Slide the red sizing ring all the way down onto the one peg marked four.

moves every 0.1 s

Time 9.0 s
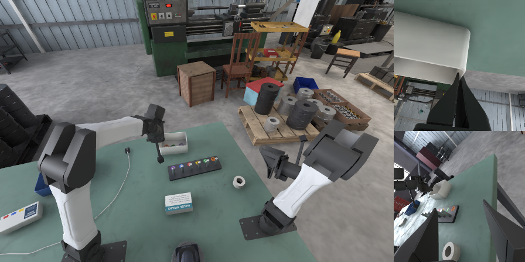C544 R570636361429523566568544558075 L452653390492575566401499488003

L490501483
L492501486
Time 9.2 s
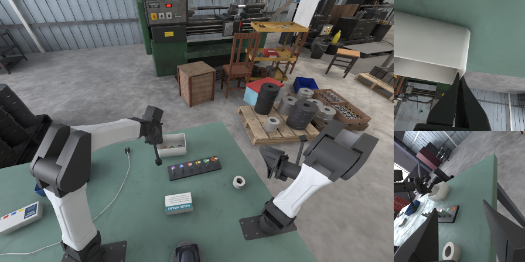C544 R570636361429523566568544558075 L450653388492575566401499488003

L494501491
L495501494499500501511
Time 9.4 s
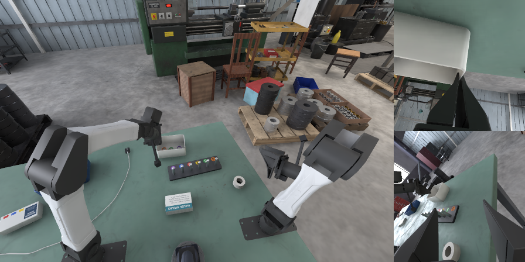C544 R570636361429523566568544558075 L450653386492574566401499488003

hold
hold
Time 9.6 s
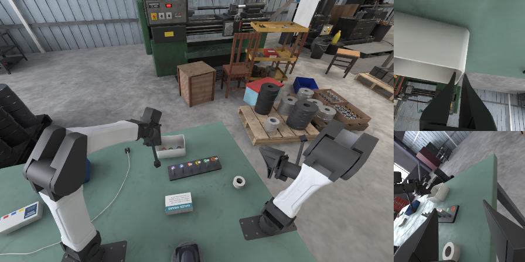C544 R570636361429523566568544558075 L449653386491574566401499488014

hold
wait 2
L498497498497500501500
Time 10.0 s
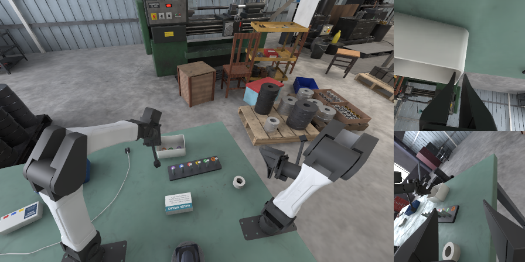C544 R570636361429523566568544558075 L449653386491575566401499488014

L498492499494500501500
L500485500490499501500
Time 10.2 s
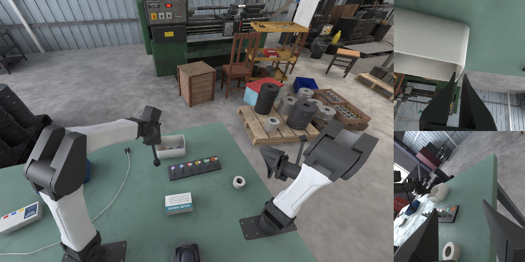C544 R570636361429523566568544558075 L449651387491575566401499488014

L503483498484499501500
L508488491479499502500
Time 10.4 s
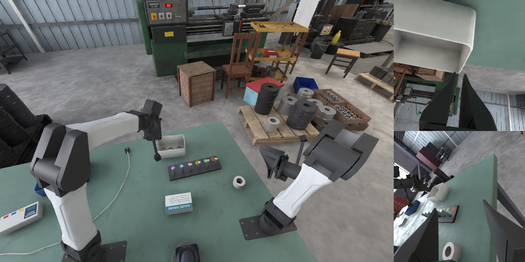C544 R570636361429523566568544558075 L450646390491577564401499487014

L512496483474498502500
L514505475472498503500
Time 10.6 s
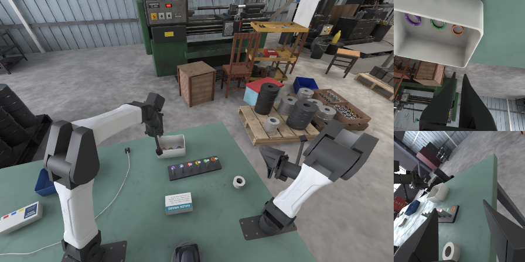C544 R570636361429523566568544558075 L453644391491581557401498487014

L514510471472497503500
L513513470473497504500
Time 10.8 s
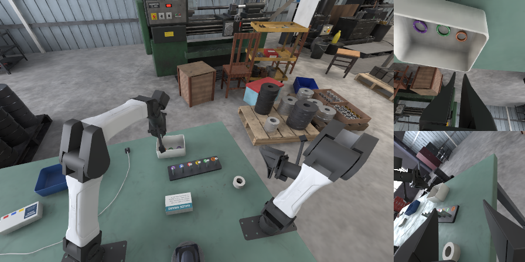C544 R570636361429523566568544558075 L456645390490587549401495488014

L511514472474497503500
L506520473475497503500
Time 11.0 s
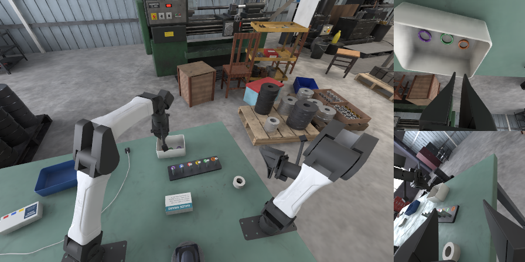C544 R570636361429523566568544558075 L459647388489591540401493487014

L500527472474497503500
L495533472475497503500
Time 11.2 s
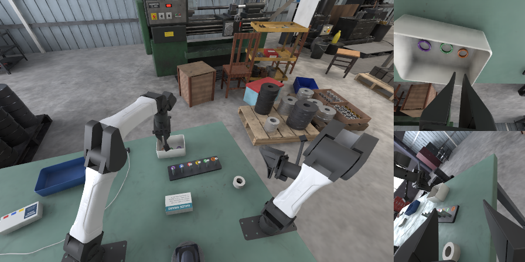C544 R570636361429523566568544558075 L459651386487594531401491487014

L494534475477497502500
L494528479481497502500
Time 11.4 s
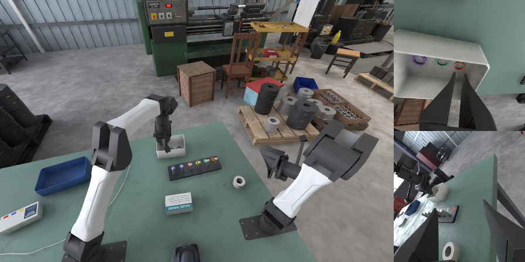C544 R570636361429523566568544558075 L458656383485597520402488487014

L496520485486498501500
L498511489
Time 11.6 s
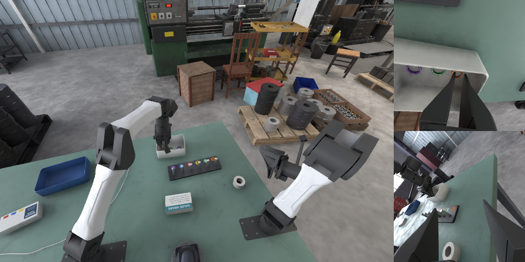C544 R570636361429523566568544558075 L457659382484598514402486487014

hold
L500502494496499500500
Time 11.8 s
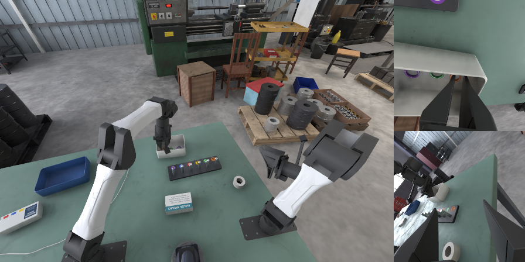C544 R570636361429523566568544558075 L457659381484598512402486488014

hold
hold
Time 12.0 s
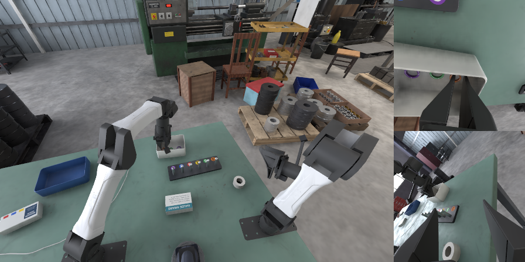C544 R570636361429523566568544558075 L457659381484598512402485488014

hold
L500503496497499500500
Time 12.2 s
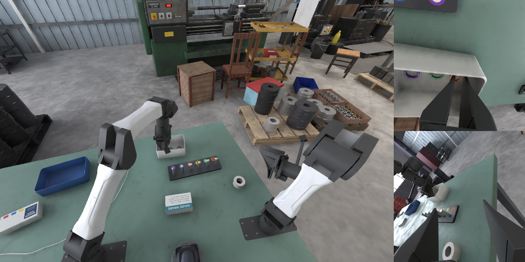C544 R570636361429523566568544558075 L457659381484598511402485488014

L499506495496499501500
L498509492495500501500
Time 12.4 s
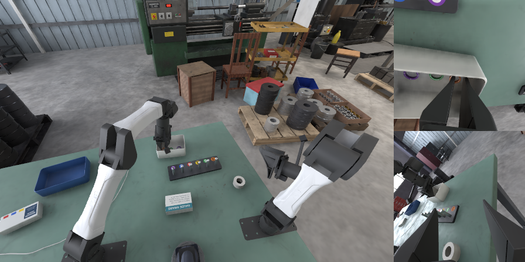C544 R570636361429523566568544558075 L457660380483598510402485488014

L497511490493500501500
L497511490494500501500
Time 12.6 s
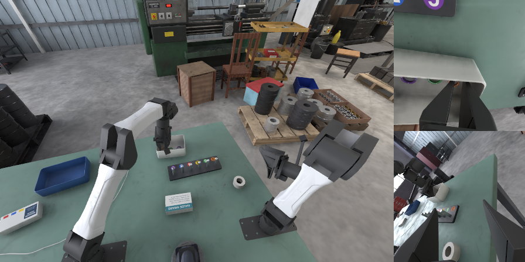C544 R570636361429523566568544558075 L457661379483598508402484488014

L498509492
L498506494
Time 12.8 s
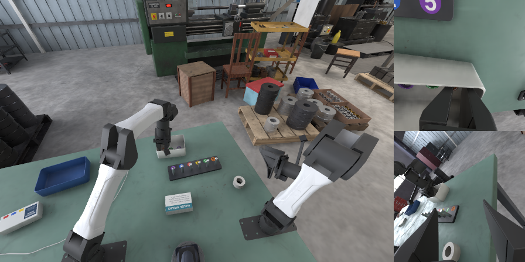C544 R570636361429523566568544558075 L456663378482598505402483489014

L499503497498500500500
hold
